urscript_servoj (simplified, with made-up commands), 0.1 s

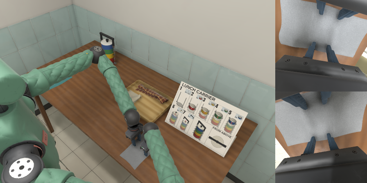R joints 85 45 -105 118 79 -74 -37, 645 -141 797, -1 3 -100, 93 37 0, 39. L joints 87 28 -108 117 74 -67 24, 613 -47 798, 6 -13 -99, -93 -37 -1, 37. Torso joints 639. Base. Camera 275 -745 1931, 33 66 -68, 89 -45 -1
right: servoj([1.4854, 0.7887, -1.8311, 2.0550, 1.3749, -1.2858, -0.6519])
right: rq_move(164)
left: servoj([1.5163, 0.4815, -1.8769, 2.0380, 1.2945, -1.1648, 0.4227])
left: rq_move(169)
set_torso([0.639])
set_base([0.000, 0.000, 0.0000])

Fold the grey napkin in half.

right: servoj([1.4835, 0.7869, -1.8314, 2.0524, 1.3735, -1.2848, -0.6522])
left: servoj([1.5137, 0.4806, -1.8777, 2.0359, 1.2925, -1.1635, 0.4223])
